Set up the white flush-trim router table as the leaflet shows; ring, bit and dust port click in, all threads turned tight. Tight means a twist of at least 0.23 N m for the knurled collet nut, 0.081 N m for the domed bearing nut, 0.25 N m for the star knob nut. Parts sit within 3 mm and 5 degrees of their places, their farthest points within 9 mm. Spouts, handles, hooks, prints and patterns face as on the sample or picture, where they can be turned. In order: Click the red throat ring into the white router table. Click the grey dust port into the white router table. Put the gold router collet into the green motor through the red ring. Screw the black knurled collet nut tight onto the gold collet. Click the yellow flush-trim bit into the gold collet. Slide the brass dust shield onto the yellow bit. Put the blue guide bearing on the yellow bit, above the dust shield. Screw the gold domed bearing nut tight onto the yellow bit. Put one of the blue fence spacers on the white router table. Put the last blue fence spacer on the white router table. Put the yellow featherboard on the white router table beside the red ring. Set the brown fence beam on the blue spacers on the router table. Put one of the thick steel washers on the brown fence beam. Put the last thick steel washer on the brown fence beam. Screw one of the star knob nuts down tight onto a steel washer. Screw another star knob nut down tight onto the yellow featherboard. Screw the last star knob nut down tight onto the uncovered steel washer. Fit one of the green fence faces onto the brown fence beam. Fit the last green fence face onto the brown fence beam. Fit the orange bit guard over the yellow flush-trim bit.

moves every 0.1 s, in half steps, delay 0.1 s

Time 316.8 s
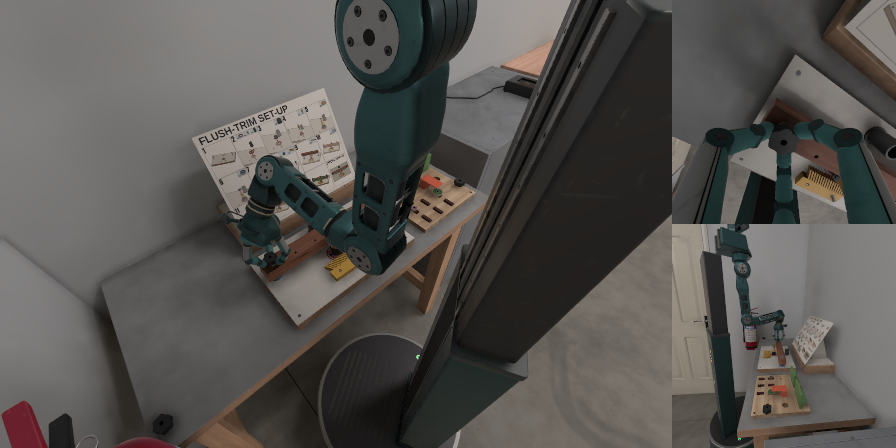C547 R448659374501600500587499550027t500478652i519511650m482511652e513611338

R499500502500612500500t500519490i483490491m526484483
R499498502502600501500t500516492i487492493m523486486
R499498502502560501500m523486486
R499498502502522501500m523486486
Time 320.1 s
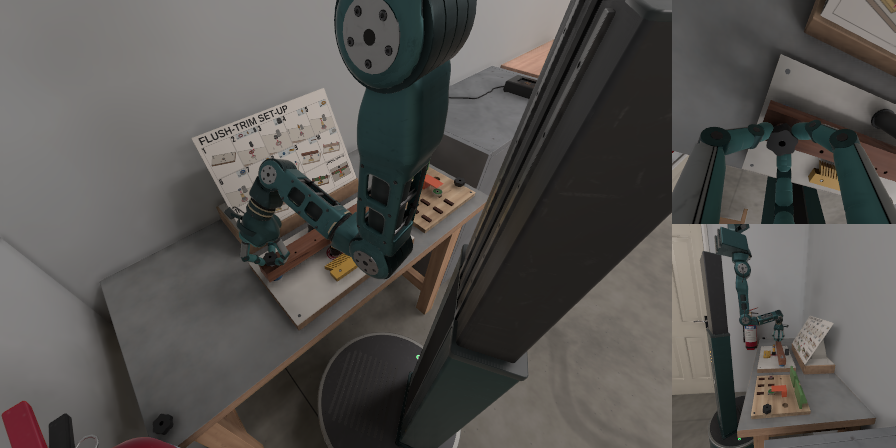C547 R448659374501600500597499522027t500478650i517510651m480511650e514611338

R500498497502612501500
R497496497500586503500
R497496497500542503500
hold
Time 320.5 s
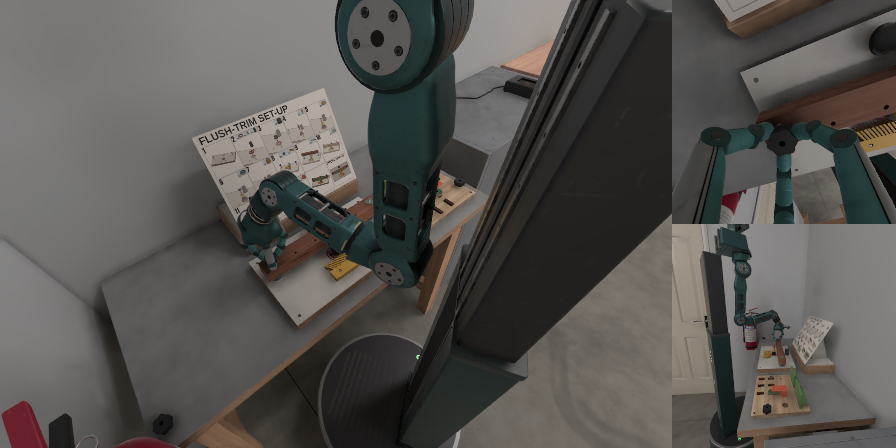C547 R449659374500600500597499476026t500478650i516509651m480511650e520610334

R496496499502504501500
hold
Rt500515493i474486483m523488487
Rt500508497i487493493m512494495
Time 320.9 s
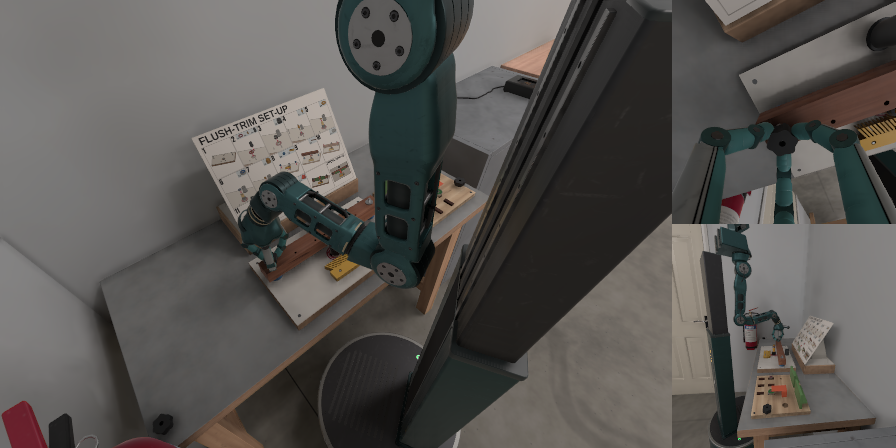C547 R449659374500600500597500476027t500477650i517510651m480512650e520610334

R496498499500504500500t500499500i499500500m500500501
Ri501500500m499500500
Rt500498500i501500500m499501500
R498498499500482500500t500498500i501500499m499501499
R500500500500448500500t500496501i502501501m497502501
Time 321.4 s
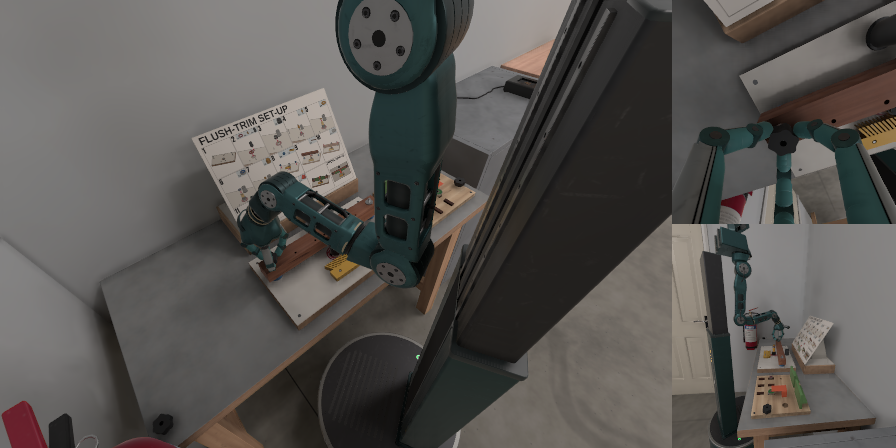C547 R448659374501600500598499479032t500475650i520511652m478513650e520610334

R500500500500426500500t500499503m496502502
R499498502499420502500i502501501
R499500502499438502500t500502501
R499500502500470500500t500505500
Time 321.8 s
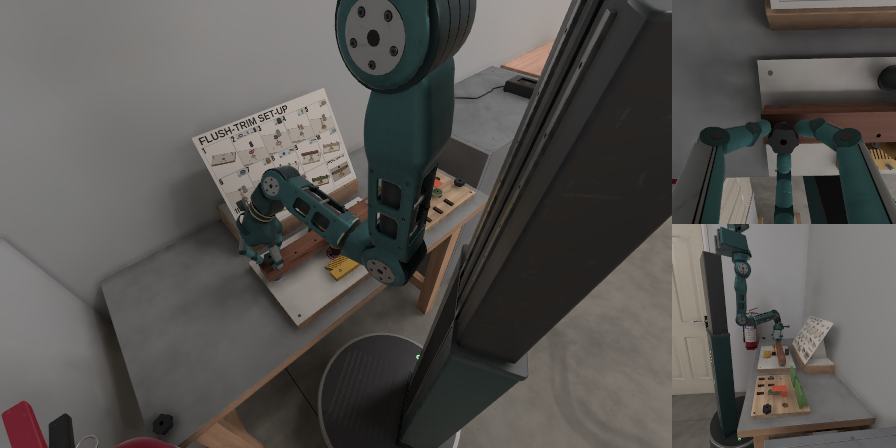C547 R448659374500600500597500526037t500474653i522513653m475515652e515611337

Rt500505500
Rt500505500
Rt500505498i492495497m508496498
Rt500515493i480488490m520489491
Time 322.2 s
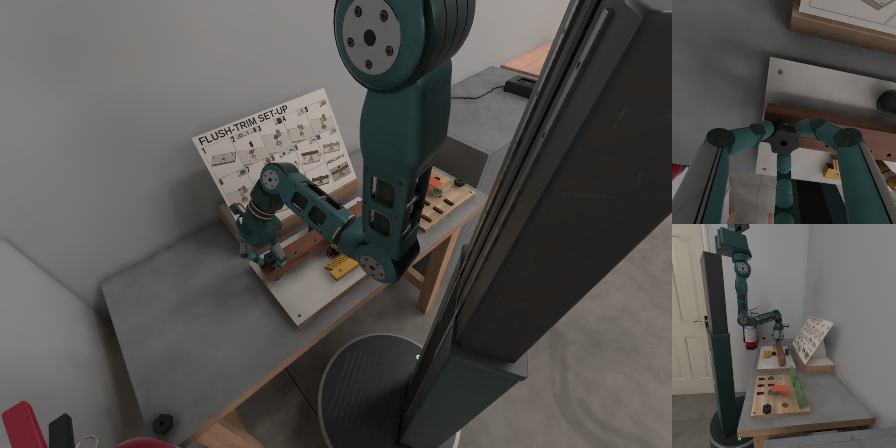C547 R448659374500600500594500533033t500478653i521512652m476514652e515611337

Rt500523487i471483482m529483483
Rt500524486i472484481m526485483
Rm525485484
hold
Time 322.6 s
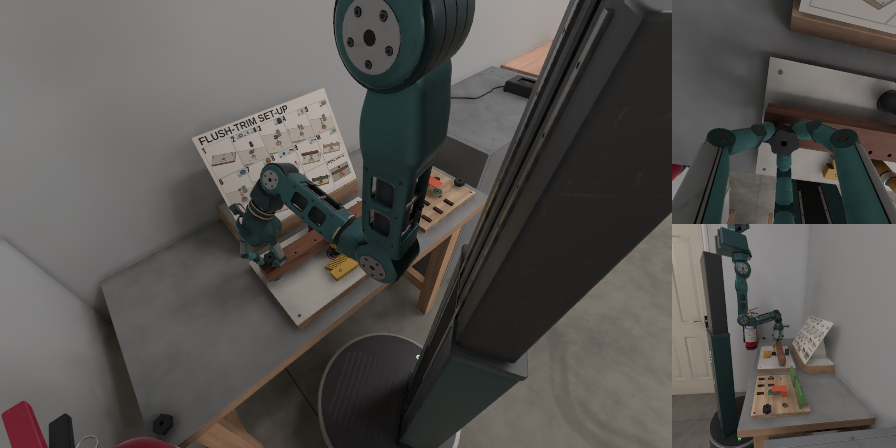C547 R448659374500600500594500533026t500479652i517510651m480511650e515611337

hold
R503498500500508500500
R503498500500536500500
R503498500500566500500
R503498500500584500500
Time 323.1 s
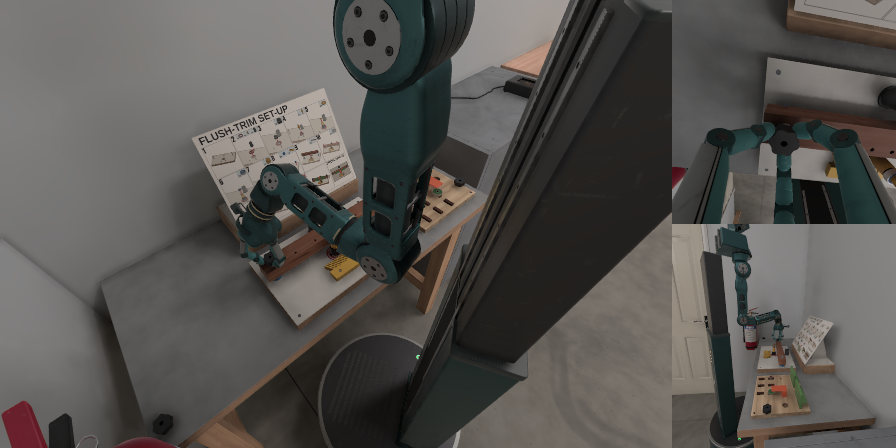C547 R448659374501600500599499511026t500479652i518510651m480511650e517610336

R501498498500580500500
R500498500500550503500
R500498500500522503500
hold
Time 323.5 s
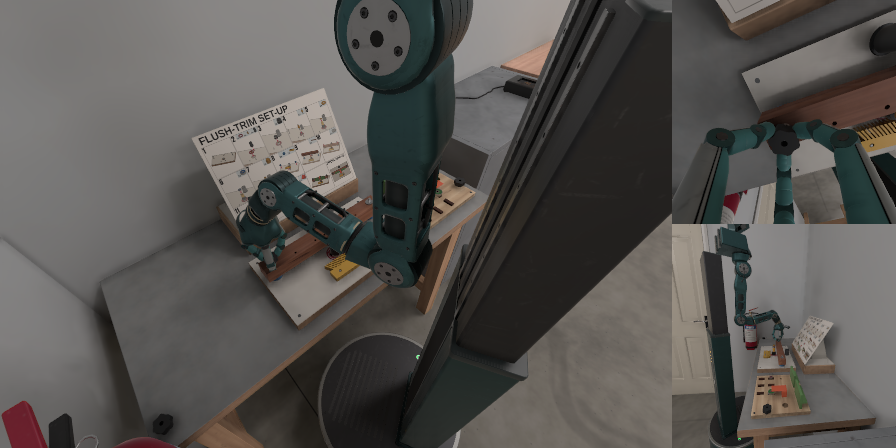C547 R448659374500600500597500477027t500479652i518510651m480512650e520610334

Rt500523488i474483482
Ri474483482
Rt500522489i475484483m524485486
Rt500511495i487492493m512492494
R501500498t500500499i499500500m501500500
Rt500499500i501500500m499500500
R500502500t500499500i501501500m499501500
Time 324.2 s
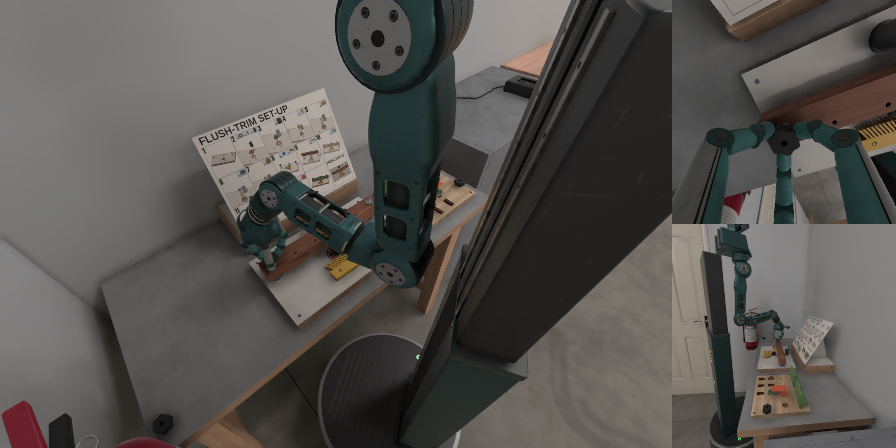C547 R448659374500600500597500477030t500477652i519511651m479512651e520610334

Rt500499500i501501500m499501500
Rt500497500i502501500m498501500
Rt500492500i507504501m493504501
Rt500492500i509505501m491505501
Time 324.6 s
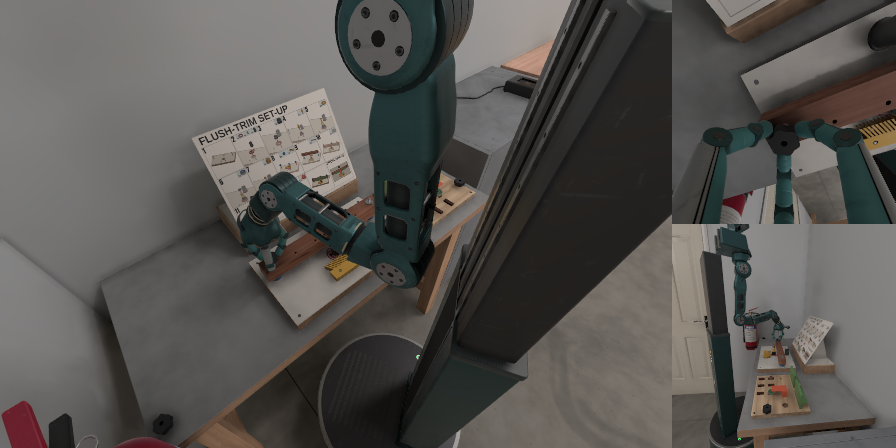C547 R448659374500600500597500475037t500473652i522513652m476514651e520610334

Rt500495500i506504501m494503501
R500494500m499501500
R500478500m502499500
R500462497t500503500i497498500m503498500
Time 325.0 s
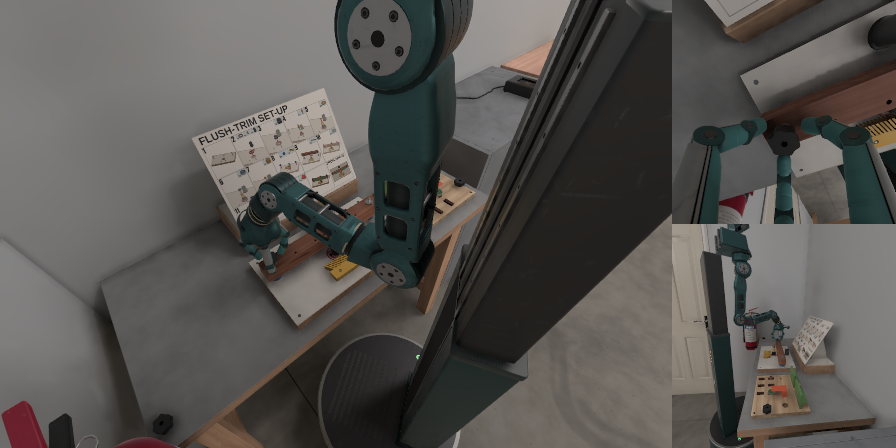C547 R448657374500600500597500474049t500468652i528516653m471517652e520610334

R495446491500498500500m503498501
R485444474500492497500t500502500i496498499m502499500
R470462446500480497500t500509497i487493495m512493496
R458486426500470500500t500500501i501500500m501499500
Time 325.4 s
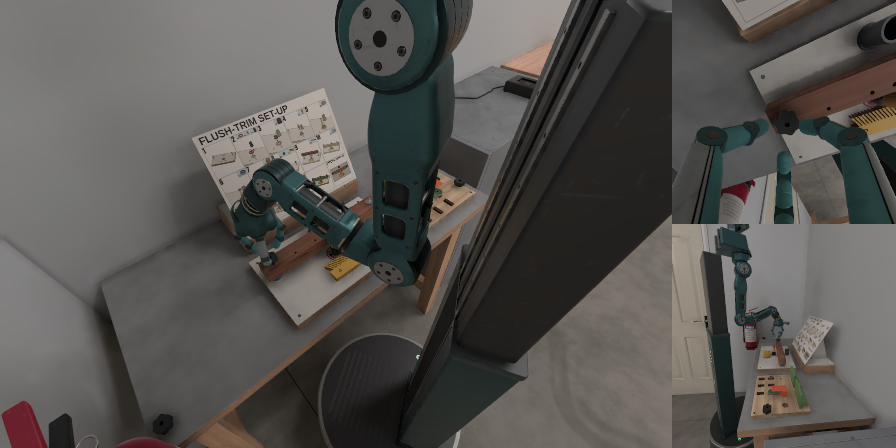C547 R445647368501600500598499481038t500472652i522513651m476514652e518610337

R453504419500468500500t500498501i503502501
R454516417499470502500
R453524413497470500500
R451528412497468500500
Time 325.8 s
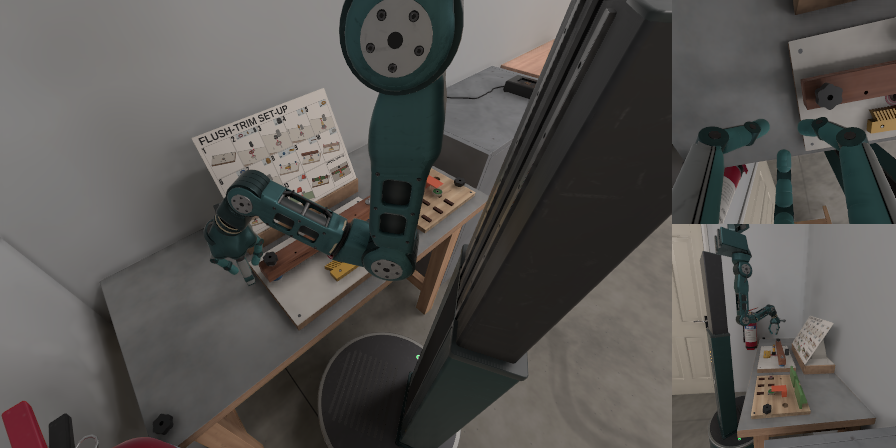C547 R437649353501600501600499501041t500471652i525514652m475514652e515611339

R450530411499466502500
R450532411499466502500
R450532411499466502500
R450530411499466502500
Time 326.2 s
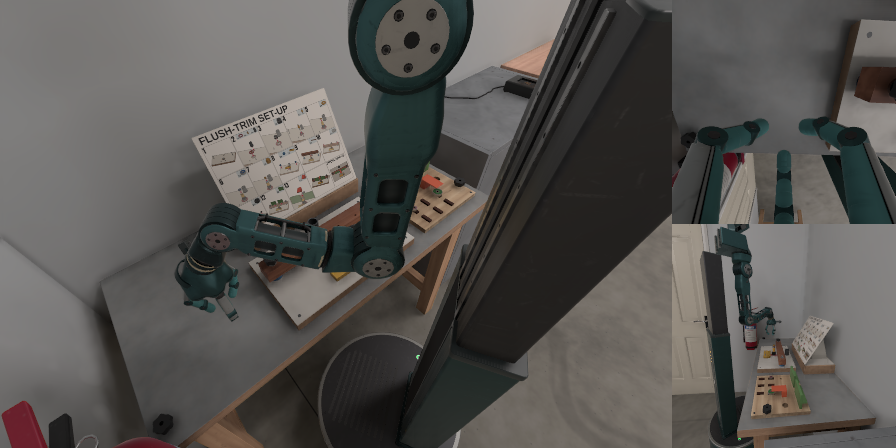C547 R425656332501600501596499528042t500471653i525514652m475514652e506610339

R451530409499468502500
R450530411497468500500
R450530411497466500500
R450528411499466502500
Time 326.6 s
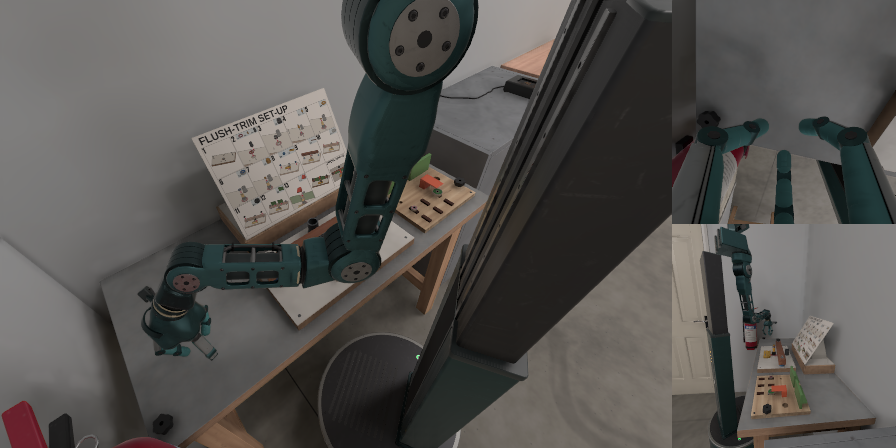C547 R415662315501600501588499548042t500471653i525514652m475514652e493608335

R451528412499468502500
R451528415499468502500
R455526420499470502500
R460524433499476502500
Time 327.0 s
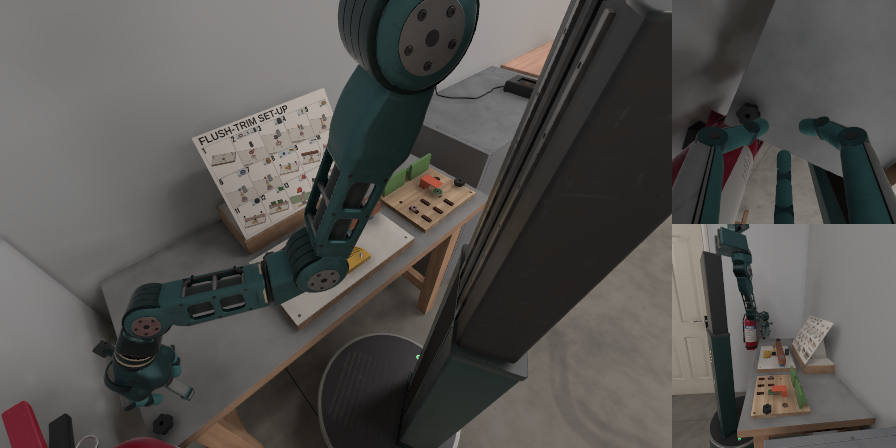C547 R404669294500600501572499569042t500471653i525514652m475514652e479603328

R473520454497484500500
R485514474498490499500
hold
R498502499
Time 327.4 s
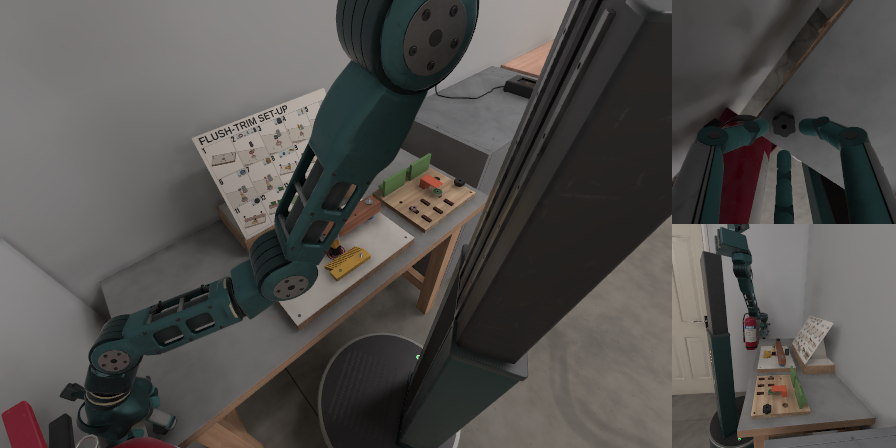C547 R400672287501600501566499575042t500471653i525514652m475514652e471598323

R502500501499500502500
R502500501
hold
R500504503500498500500t500498500i502501500m498501500
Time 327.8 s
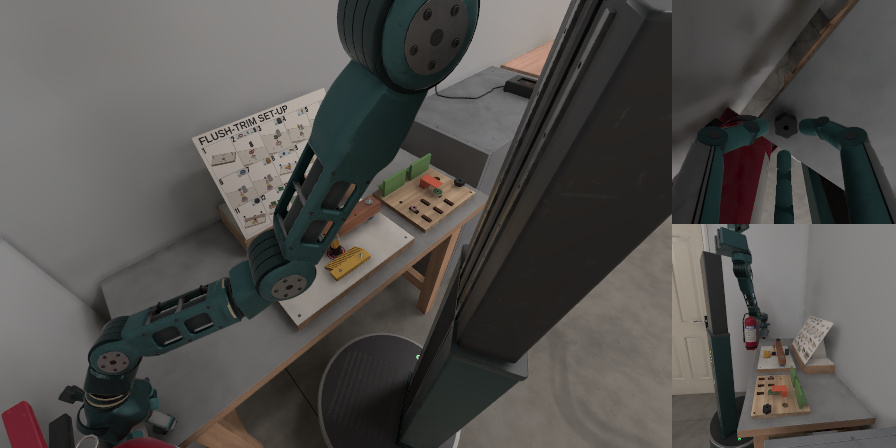C547 R400672288500600500566500575042t500471653i525514652m475514652e472599324

R502514504500494500500
R503524505500492500500
R502532504
R502534501
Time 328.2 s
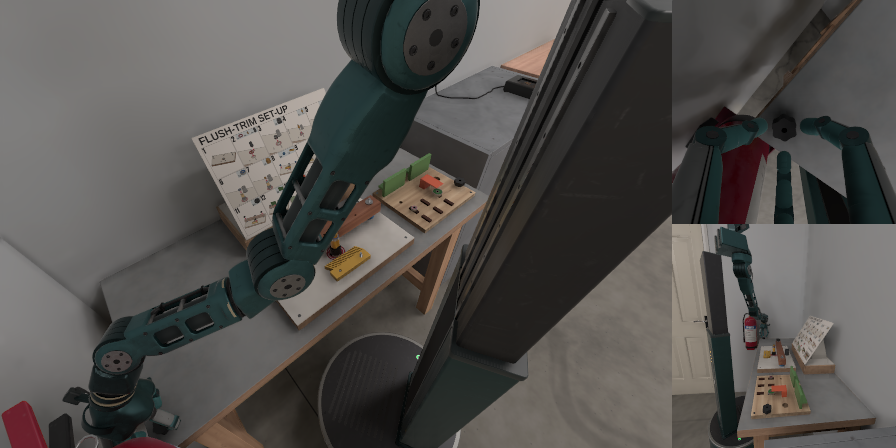C547 R401676288500600500563500578046t500469653i527516652m473515652e470598324

R502530501
R500520500
hold
hold
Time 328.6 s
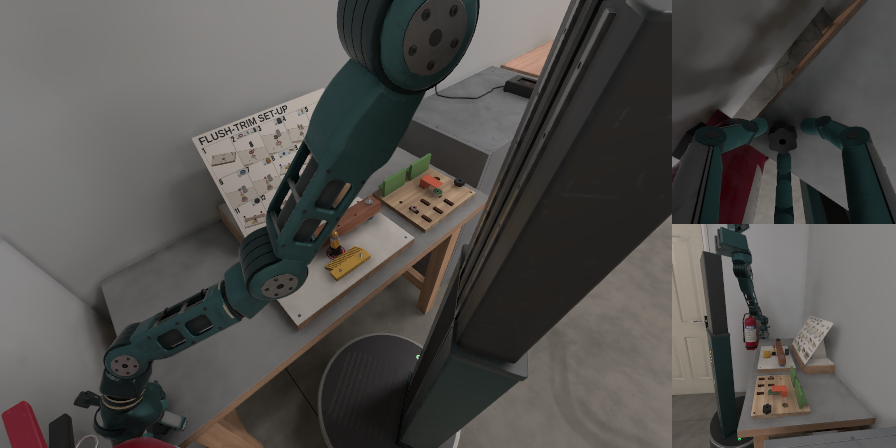C547 R401681289500600500563500578046t500469653i527516652m473516652e468597323

Rt500502500i499500500m501499500
Rt500505500i496498500m504498500
Rt500505500
Rt500505500i496498500m504498500
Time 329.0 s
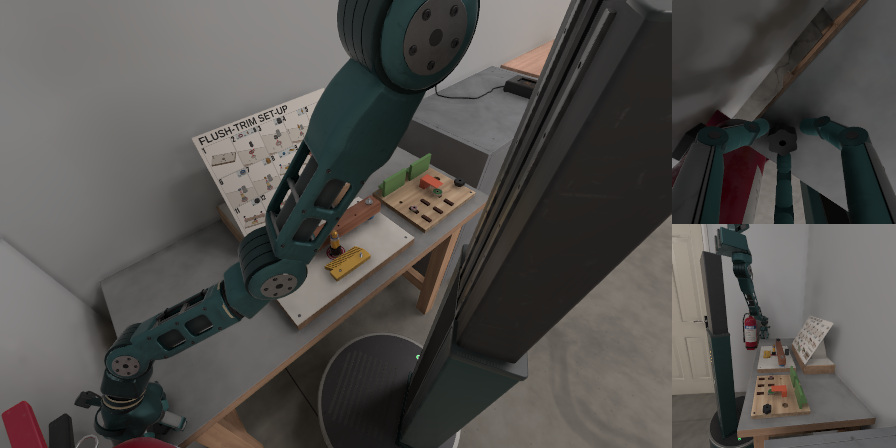C547 R401681289500600500563500578039t500473653i524514652m476514652e469597323

Rt500505500i496498500m504498500
Rt500505500i496498500m504498500
Rt500505500i496498500m504498500
Rt500505500i496498500m504497500
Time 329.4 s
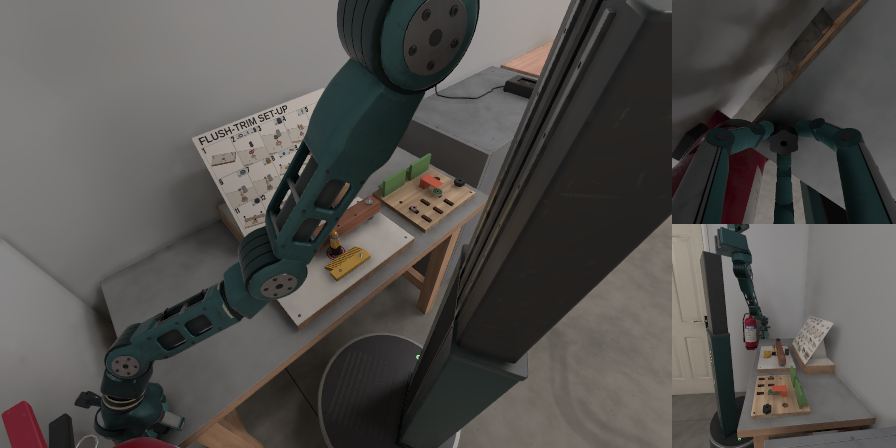C547 R401681289500600500563500578029t500478653i520511652m479512653e469597323

Rt500500499i496498501m500500499
Rt500503498i498499499m504498498
Rt500510496i490494495m512493495
Rt500514495i486492492m516490493
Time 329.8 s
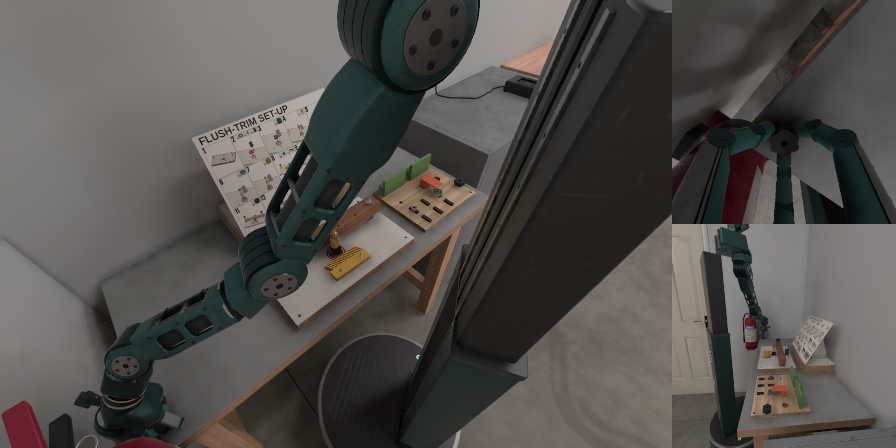C547 R401681289500600500563500578027t500479652i519511652m480512652e469597323

hold
Rt500512495
R500500500
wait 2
R500484500
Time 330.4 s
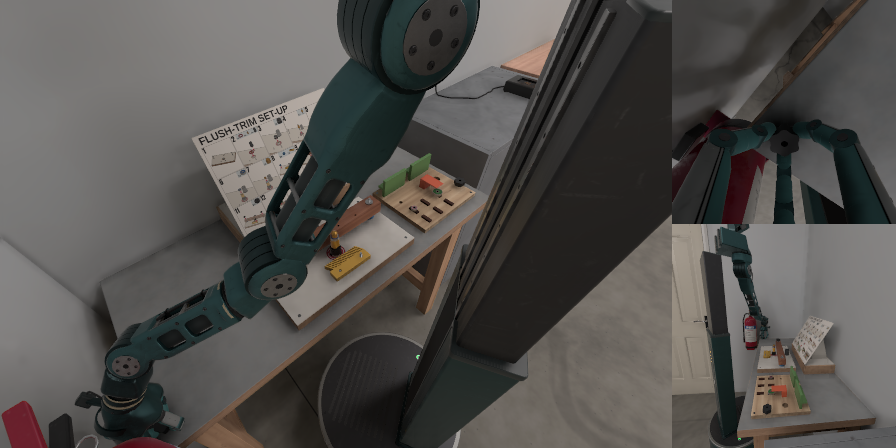C547 R401681289500600500563500578026t500480652i518510652m481511652e469597323

R502468501
R505454509500502500500
R508448522500504500500
R518442544500508500500i486492493m516490492
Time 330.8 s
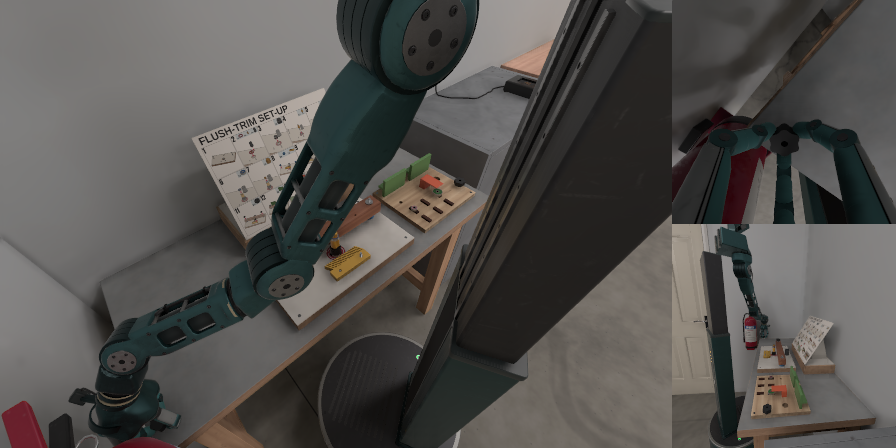C547 R401674290500600500564500577026t500480652i518510652m481511652e474600326

R527436562500512500500t500514493i484491491m518489490
R531432573500516500500t500516493i482490490m520488489
R531430575501516498500t500516492i481489489m521488488
R531434573501516498500
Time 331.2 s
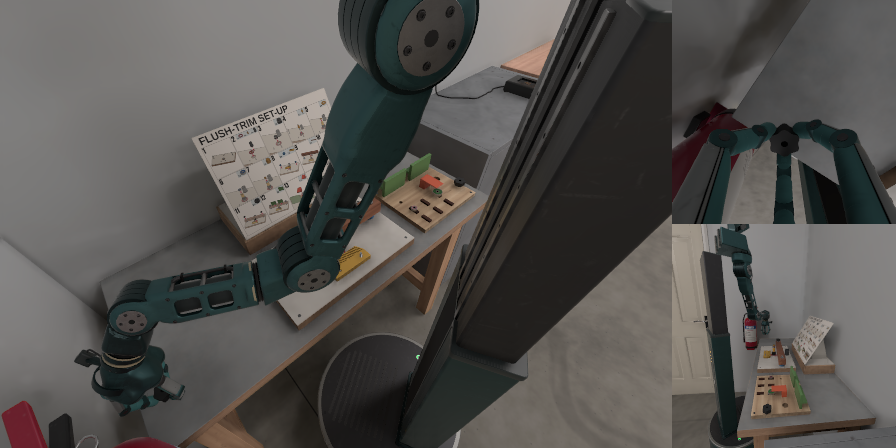C547 R408658305499600500571501570025t500480652i518510652m481511652e484606333

R526440566501514498500
R519456549501510498500
R513470534501506498500
R507486516501504498500t500514494i484491491m517489491
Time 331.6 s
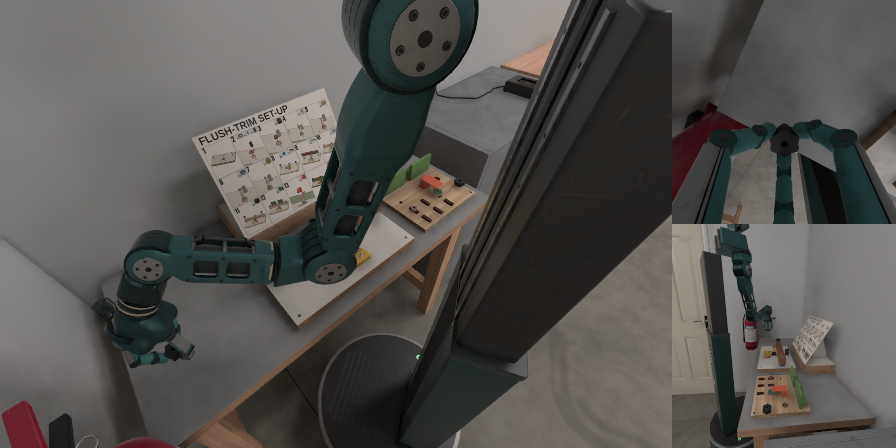C547 R412648315500600500577500564025t500480652i518510652m481511652e489607336

R500494506t500511495i487493493m514491493
hold
hold
hold
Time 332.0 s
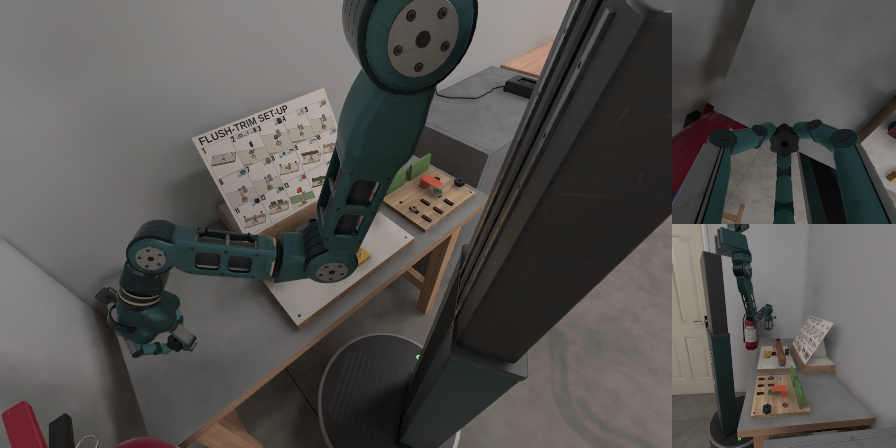C547 R412648316500600500577500564026t500480652i518510652m481511652e489607336

B496500494
B490500484
B481500472
B474501463
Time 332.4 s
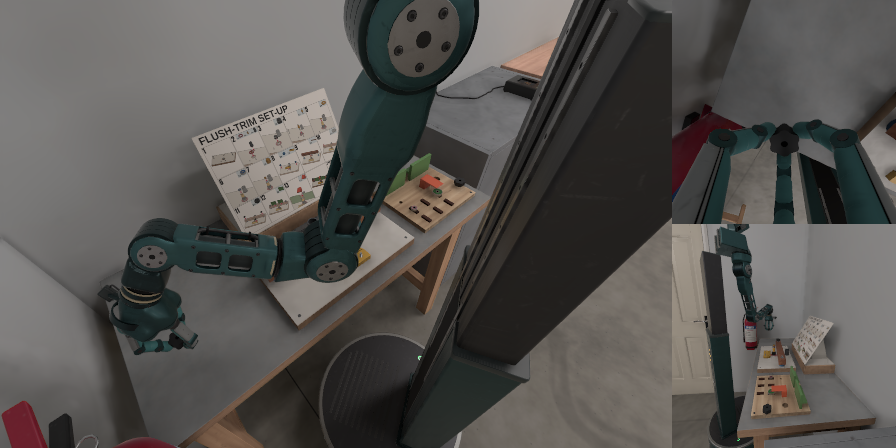C547 R414648321501600500580499560026t500480652i518510652m481511652e493607337

R507496500 B467501454
B462502446
B457502437
R500500500 B453503429
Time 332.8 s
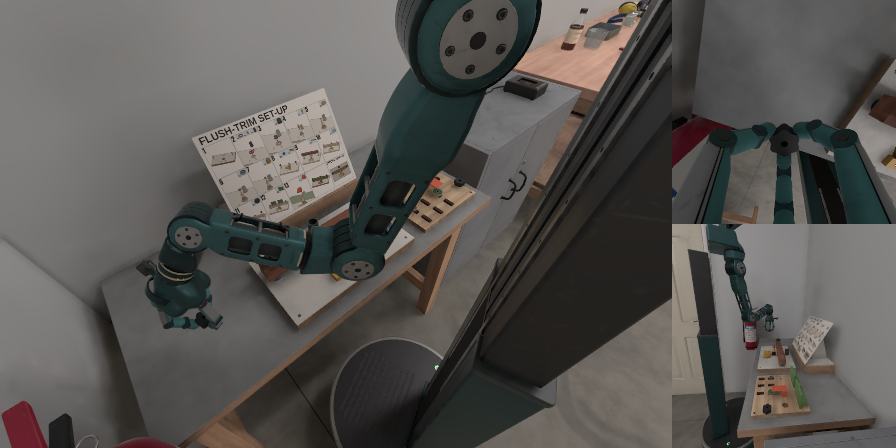C547 R427647331500600500588500548026t500480652i518510652m481511652e508607336

B450503424
B448504420
B448504420
B448504420
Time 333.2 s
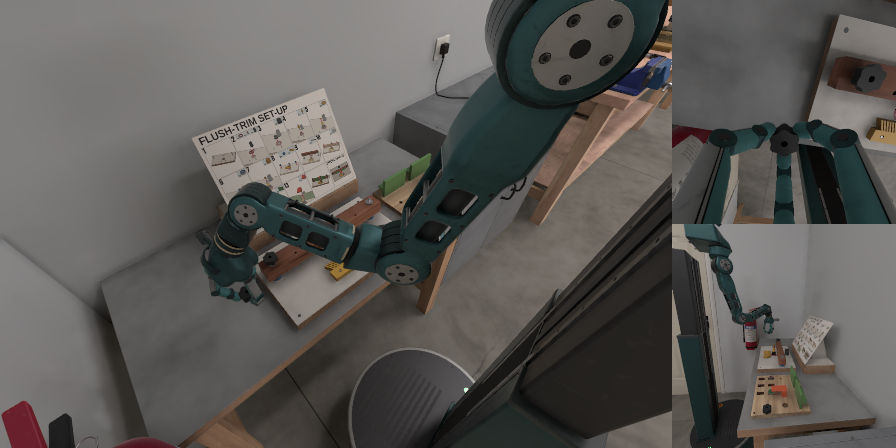C547 R451647347500600500597500524026t500480652i518510652m481511652e529607331

B451503424
B454503428
B457503433
B462503441
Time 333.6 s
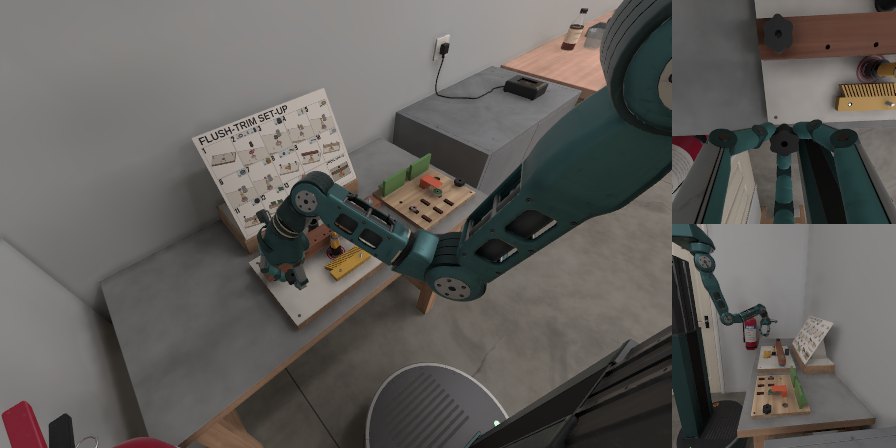C547 R472647353500600500600500505026t500480652i518510652m481511652e547607323

B469502452
B475501463
R496502500 B482501474
B490501484
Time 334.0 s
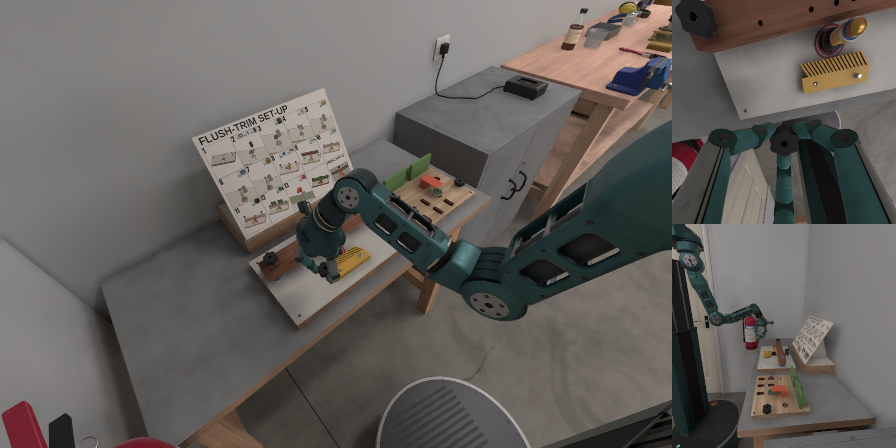C547 R488647355500600500600500491026t500480652i518510652m481511652e556607316

B498501492
B505501490
B512500478
B519500463
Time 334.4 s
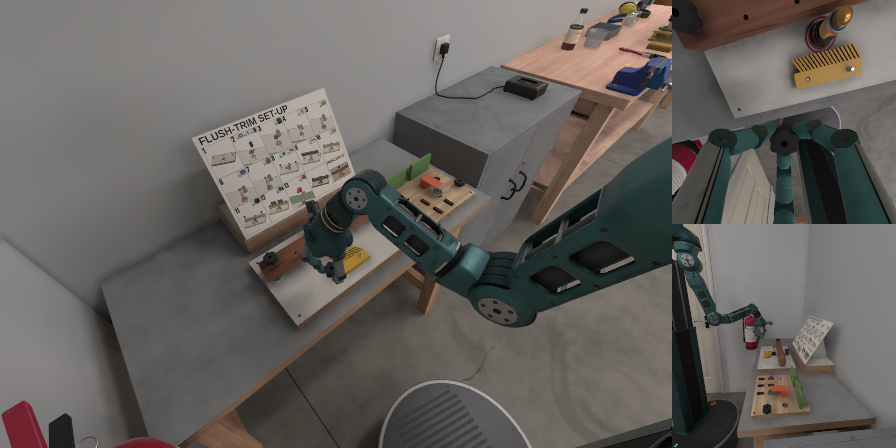C547 R488647359500600500599500488026t500480652i518510652m481511652e556607318

B525499451
B531499441
R501500506 B536498431
B541497424
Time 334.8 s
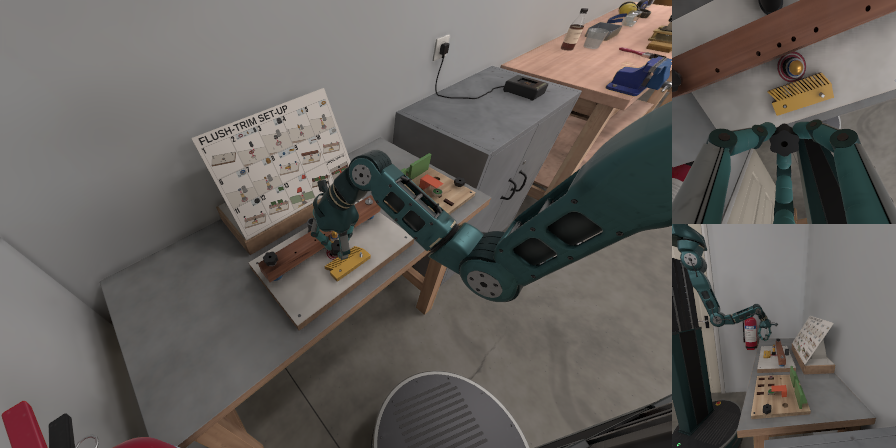C547 R494647379500600500597500477026t500480652i518510652m481511652e557607333

B544496418
R503502501m514490493 B546496416
Rm514490493 B547496415
Rm514490493 B548495415
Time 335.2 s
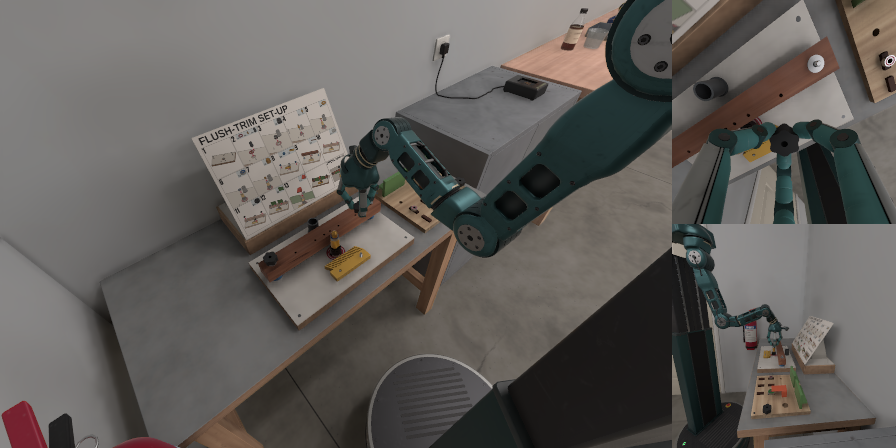C547 R513648415501600500589499455026t500480652i518510652m481511652e563607356

Rm514490492 B548495416
Rm514490492 B545496421
Rm514490492 B542496429
Rm514490493 B538496435
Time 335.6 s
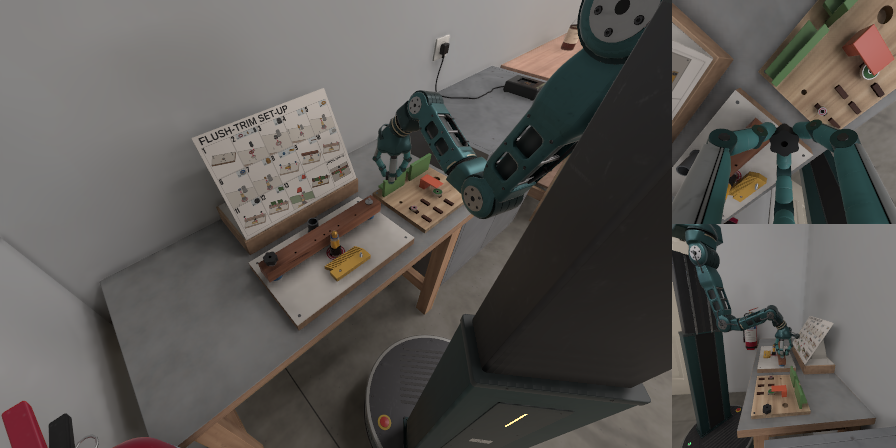C547 R543648449500600500575499434026t500480652i518510652m481511652e575607376

Rm514490493 B534497444
Rm514490493 B528497456
Rm514490493 B521498467
R497498497m514490493 B514498478
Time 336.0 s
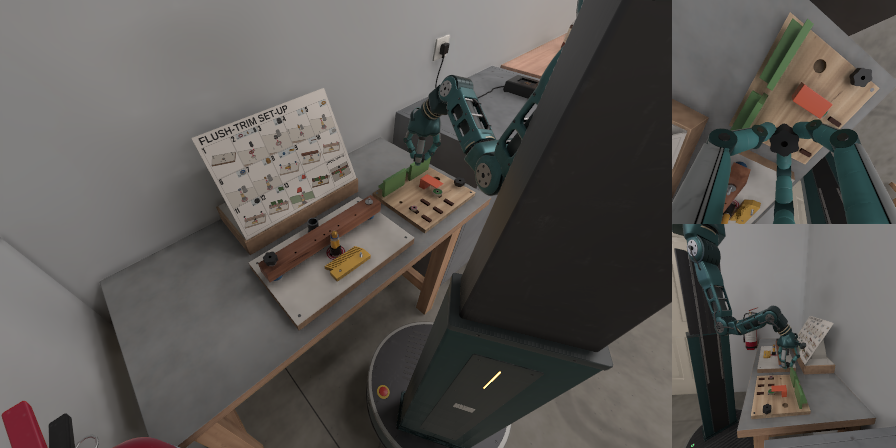C547 R564648465500600500564500423026t500480652i518510652m481511652e584607388

Rm514490493 B507498490
R495498496m514490492
Rm514490492
Rm514490493
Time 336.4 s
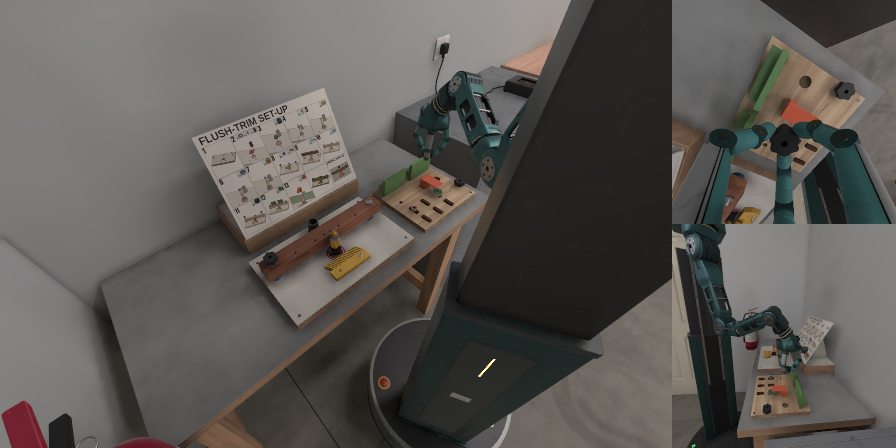C547 R566648466500600500563500422026t500480652i518510652m481511652e585607390

Rm514490493
Rm514490493
Rm514490493
Rm514490493
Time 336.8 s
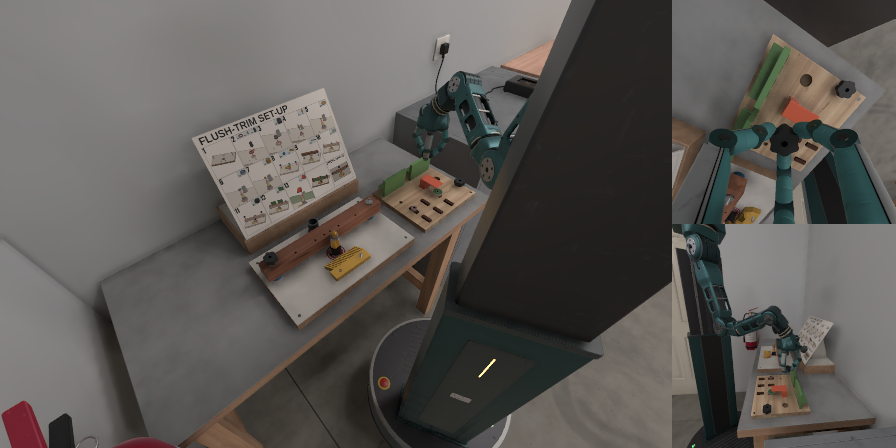C547 R566648466500600500563500422026t500480652i518510652m481511652e585607390

R498498499m514490493
Rm514490493
Rm514490493
R498500499500498500500m514490493 B500500500
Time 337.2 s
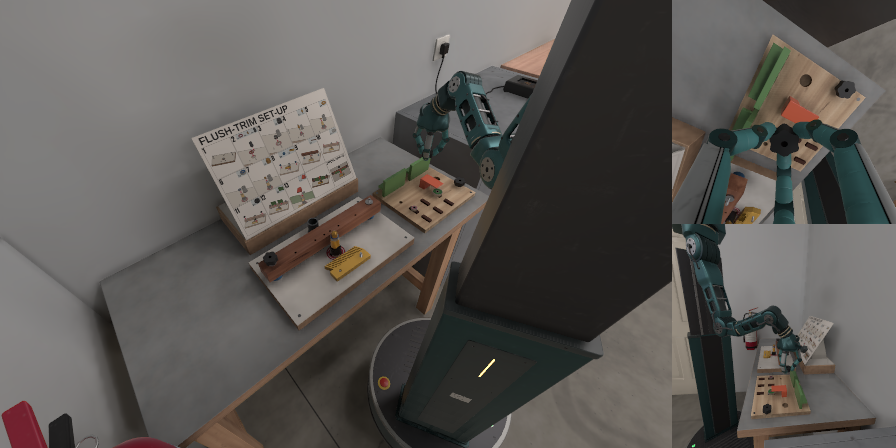C547 R566648466500600500563500422026t500480652i518510652m481511652e585607390

R490502487500488500500m514490493
R479506469500476500500m514490493
R464508447500460500500m514490493
R451510431500448500500m514490493
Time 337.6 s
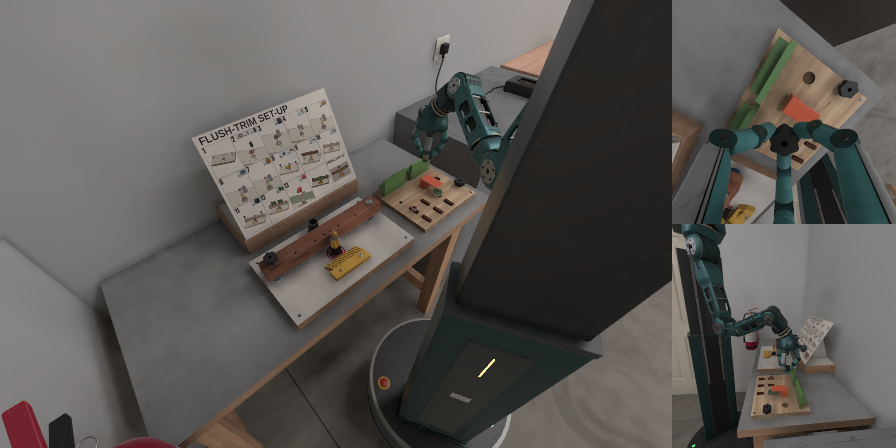C547 R563648462501600500572500430026t500480652i518510652m481511652e585608386

R443512422500440500500m514490493
R442514419499436502500m514490492
R442514419499434502500t500513494i485491492m516489491
R442512419499432502500t500515494i483490491m518487490
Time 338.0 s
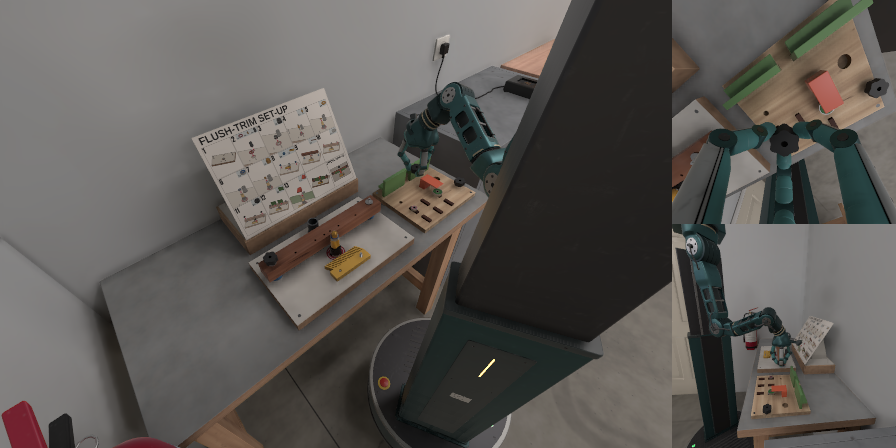C547 R551651446501600500595500468026t500480652i518510652m481511652e585610378

R441512418499432502500t500516492i481489489m520486488
R439514416497432500500m520486488
R438514415497430500500m520486488
R439514414499430502500m520486489
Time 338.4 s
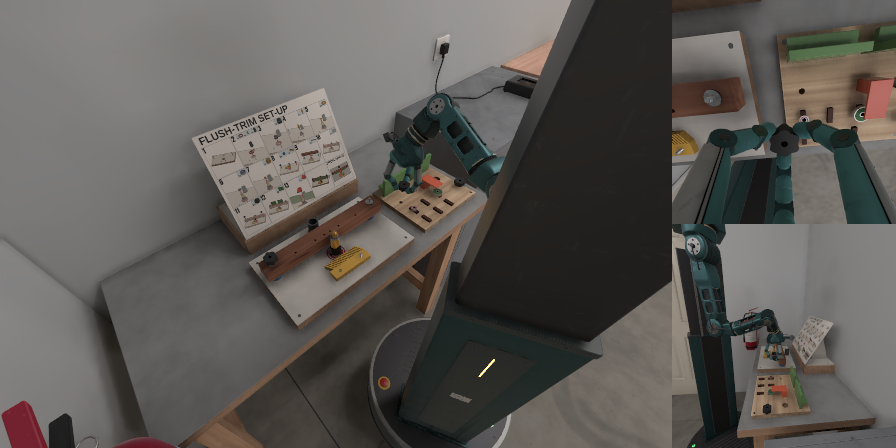C547 R538654428501600501598499517025t500480652i518510652m481511652e585610374

R438514415499432502500m520486489
R438514415499432502500m520486489
R438514418499430502500m520486489
R442514419498430499500m520486489
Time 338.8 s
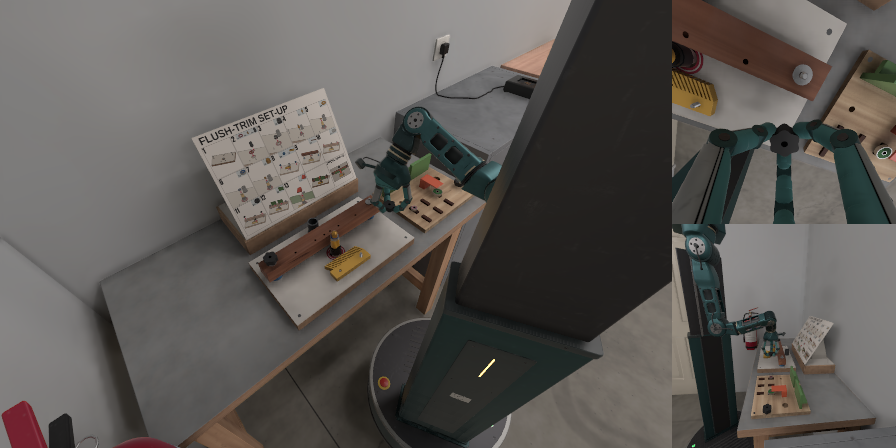C547 R526657410500600501577500563025t500480652i518510652m481511652e582610373

R439514416498432499500m520486489
R437514417497434500500m520486489
R443514422497438500500m520486489
R453514435499446502500m520486489
